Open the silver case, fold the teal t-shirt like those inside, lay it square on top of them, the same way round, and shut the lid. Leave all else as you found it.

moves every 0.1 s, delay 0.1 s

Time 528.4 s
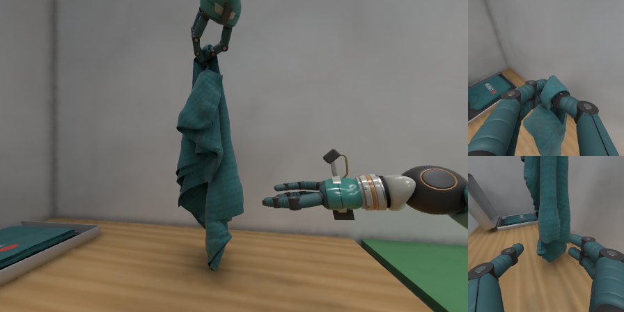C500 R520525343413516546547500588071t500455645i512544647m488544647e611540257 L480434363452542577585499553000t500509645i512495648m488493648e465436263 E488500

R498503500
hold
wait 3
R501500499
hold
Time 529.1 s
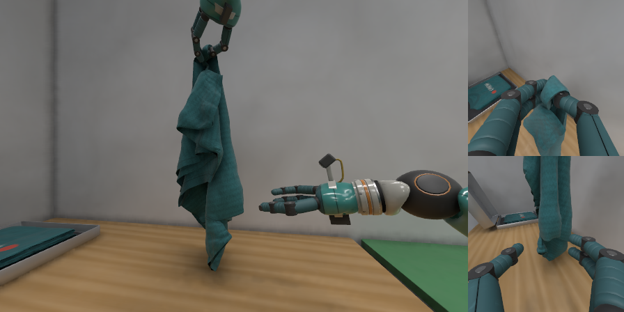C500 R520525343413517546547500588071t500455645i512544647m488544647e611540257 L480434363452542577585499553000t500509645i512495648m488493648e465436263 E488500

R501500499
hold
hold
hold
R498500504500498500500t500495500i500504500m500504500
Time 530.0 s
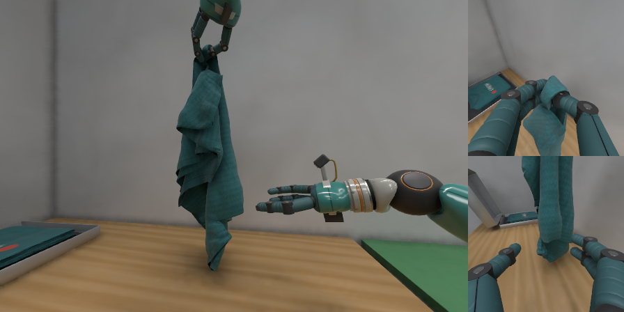C500 R518526347410517540541500591079t500451645i512547647m488547647e608539262 L480434363452542577585499553000t500509645i512495648m488493648e465436263 E488500

R489502511500493500500
R487502511500493500500
R486502511500493500500
R486502510499495500500
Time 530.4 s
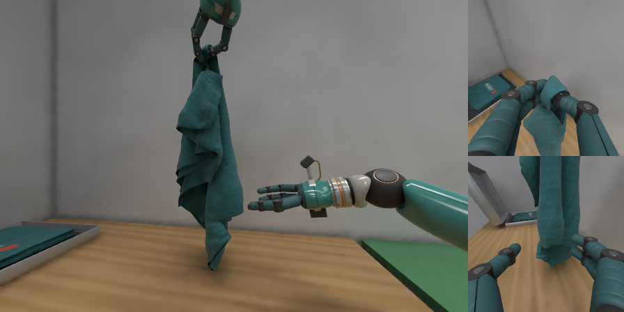C500 R512526352406517530530500595079t500451645i512548647m488547647e601538270 L480434363452542577585499553000t500509645i512495648m488493648e465436263 E488500

R485502509499497500500
R484502507500498499500
R484502506500497499500
R484502506
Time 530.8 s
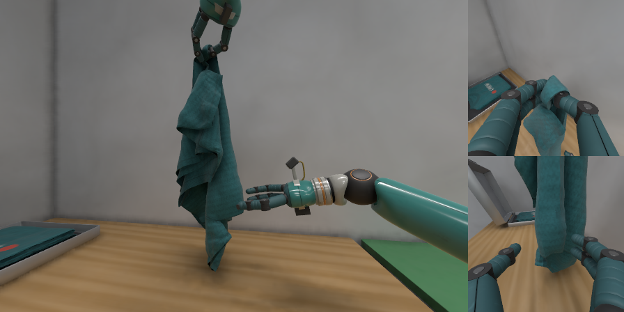C500 R506527354405518526527500596079t500451645i512548647m488547647e594537275 L480434363452542577585499553000t500509645i512495648m488493648e465436263 E488500

R485502505500498500500
R487502504
R489501503500499500500
R494500501500499500500
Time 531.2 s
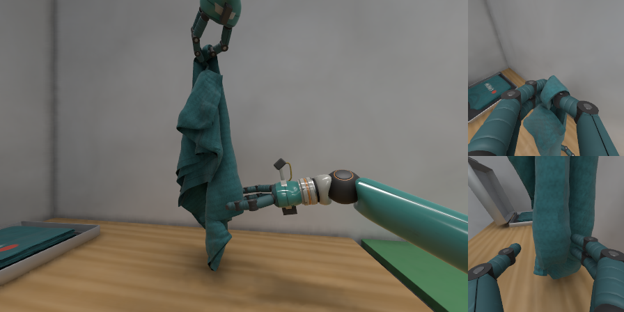C500 R500528356405518524524500597079t500451645i512548647m488547647e590537278 L480434363452542577585499553000t500509645i512495648m488493648e465436263 E488500

R498500500
hold
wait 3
Rt500506500i500495500m500495500
R500500501
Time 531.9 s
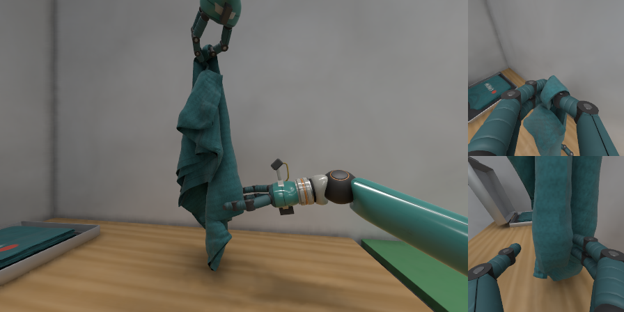C500 R500528356404518523524500597077t500452645i512547647m488547647e589536278 L480434363452542577585499553000t500509645i512495648m488493648e465436263 E488500

Ri500495500
Rt500504500i500495500m500495500
Rt500504500i500495500m500495500
Rt500504500i500495500m500495500
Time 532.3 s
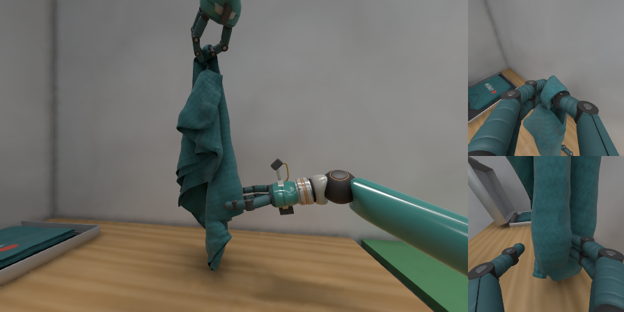C500 R500528357404518523524500597064t500459645i512540647m488540647e589536278 L480434363452542577585499553000t500509645i512495648m488493648e465436263 E488500

Rt500505500i500495500m500495500
Rt500505500i500495500m500495500
Rt500505500i500495500m500495500
Rt500505500i500495500m500495500
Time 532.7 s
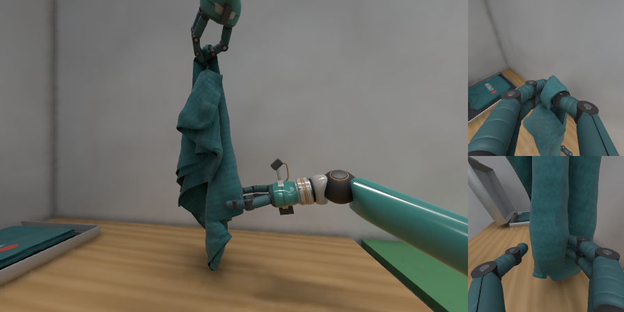C500 R500528357404518523524500597054t500464645i512535647m488535647e589536278 L480434363452542577585499553000t500509645i512495648m488493648e465436263 E488500

Rt500505500i500495500m500495500
Rt500505500i500495500m500495500
Rt500505500i500495500m500495500
Rt500505500i500495500m500495500
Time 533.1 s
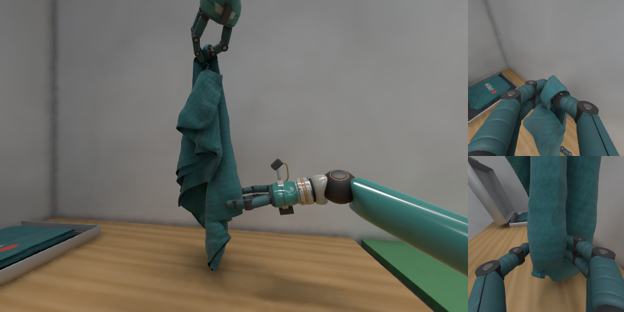C500 R500528357404518523524500597041t500470645i512529647m488529647e589536278 L480434363452542577585499553000t500509645i512495648m488493648e465436263 E488500

Rt500505500i500495500m500494500
Rt500505500i500495500m500494500
Rt500505500i500495500m500494500
Rt500505500i500495500m500494500
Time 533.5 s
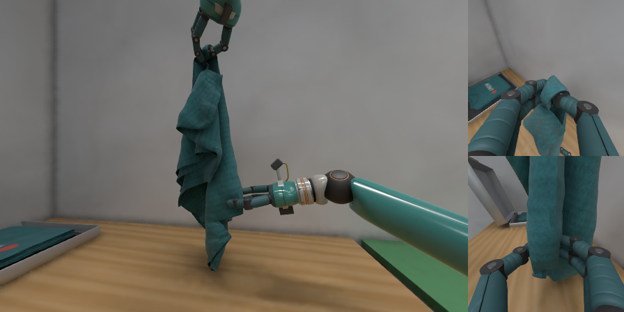C500 R500528357404518523524500597029t500477645i512523647m488522647e589536278 L480434363452542577585499553000t500509645i512495648m488493648e465436263 E488500

Rt500505500i500495500m500494500
Rt500505500i500495500m500494500
Rt500505500i500495500m500494500
Rt500505500i500495500m500494500
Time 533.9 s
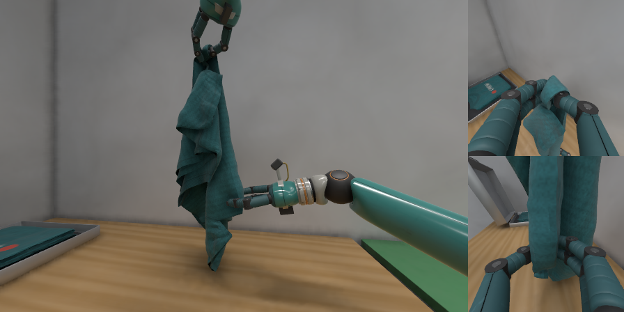C500 R500528357404518523524500597018t500482645i512518647m488516647e589536278 L480434363452542577585499553000t500509645i512495648m488493648e465436263 E488500

Rt500505500i500495500m500494500
Rt500505500i500495500m500494500
Rt500505500i500494500m500494500
Rt500505500i500494500m500494500
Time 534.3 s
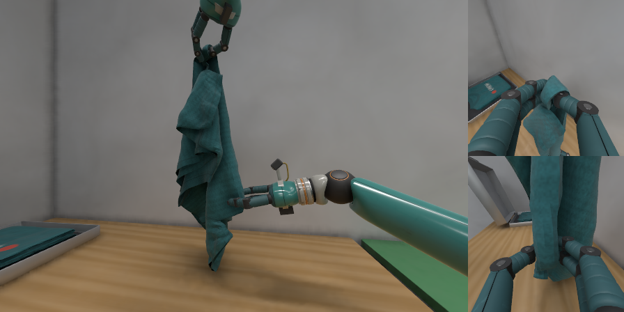C500 R500528357404518523524500597006t500487646i512513647m488510647e589536278 L480434363452542577585499553000t500509645i512495648m488493648e465436263 E488500

Rt500505500i500494500m500494500
Rt500506499i500494499m500493499
Rt500507499i500493499m500493499
Rt500502499i500493499
Ri500493499m500496499
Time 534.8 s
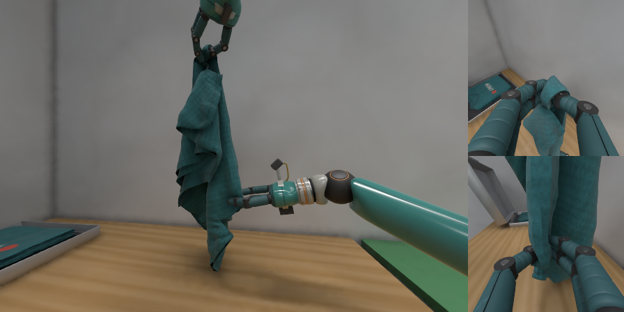C500 R500528357404518523524500597001t500489647i512509648m488506648e589536278 L480434363452542577585499553000t500509645i512495648m488493648e465436263 E488500

Rt500504498m500495498
Rt500517493i500489495m500487494
Rt500528485i500481489m500479488
Rt500535478i500475484m500473483
Ri500475485m500473484
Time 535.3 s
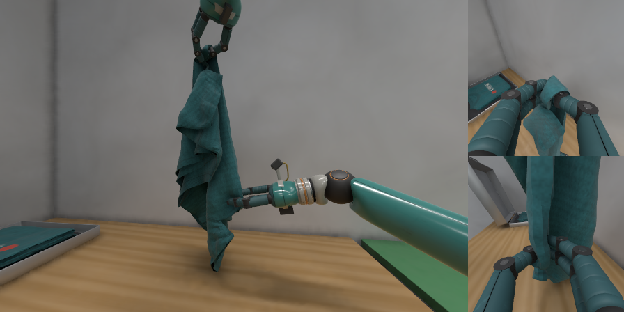C500 R500528357404518523524500597000t500489647i512506647m488505648e589536278 L480434363452542577585499553000t500509645i512495648m488493648e465436263 E488500

R499500500
hold
hold
R499500501
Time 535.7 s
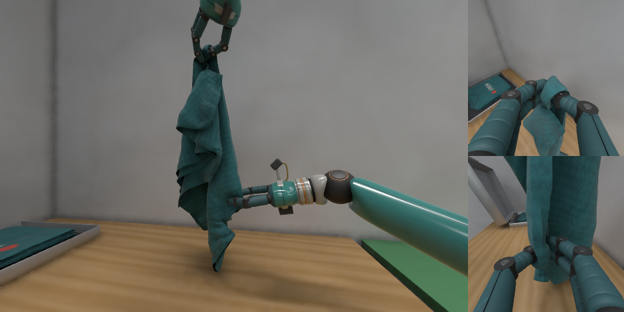C500 R499528357404518523524500597000t500489646i512505647m488504647e589536279 L480434363452542577585499553000t500509645i512495648m488493648e465436263 E488500

hold
hold
hold
R500500500
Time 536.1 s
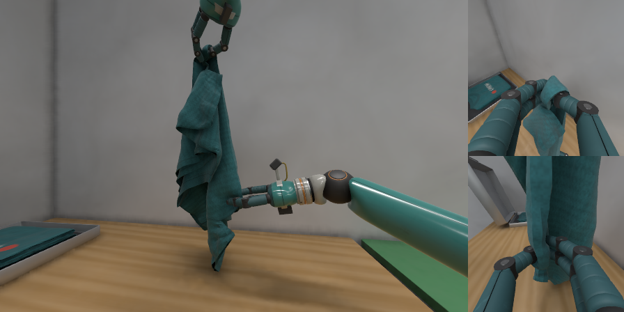C500 R499528357404518523524500597000t500489646i512505647m488504647e588536279 L480434363452542577585499553000t500509645i512495648m488493648e465436263 E488500

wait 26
R505497499 L498500500500503500500
R512495497500501500500 L495500500500506500500
R516493496 L492501500500508500500
R517492496500501500500 L492501499500509500500
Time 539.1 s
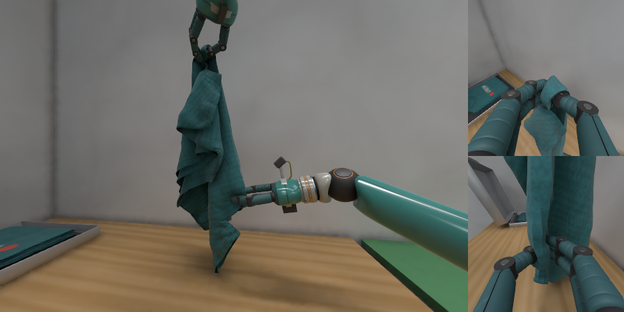C500 R503526356405518524525500597000t500489646i512505647m488504647e592536277 L479434363458542580589500547000t500509645i512495648m488493648e456434264 E488500

R518490495500501500500 L492501499500510500500
R519490494500502500500 L492502499500511500500
R521488495 L491503499500512500500
R522487495500501499500 L490502499500513500500
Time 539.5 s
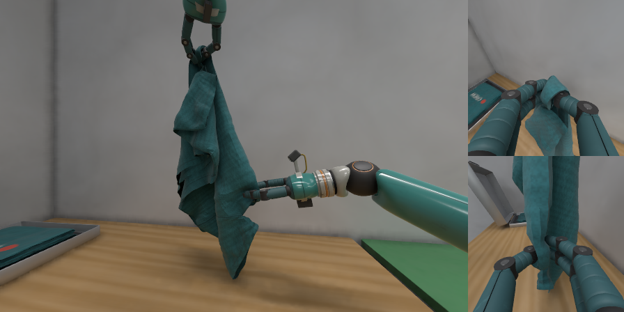C500 R513521354405518526527500596000t500490646i512505647m488504647e598535275 L475435363473542587596500530000t500509645i512495648m488493648e441433263 E488500

R522486494500502499500 L489503499500513500500
R522486494 L490504498500514500500
R522485494500502500500e519491493 L490505498500514500500
R522483494 L489504498500515500500
